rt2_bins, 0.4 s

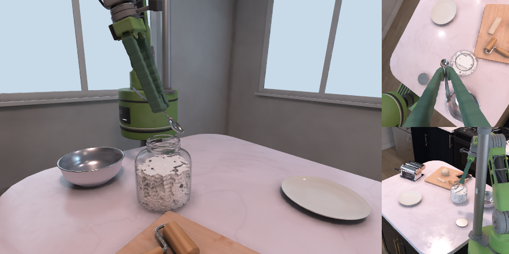R 338 595 239, -31 14 -94, 78 60 -17, 6. Camera 643 1084 324, -63 -73 -26, -76 65 2

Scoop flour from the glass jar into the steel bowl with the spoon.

0 171 132 165 123 90 99 255
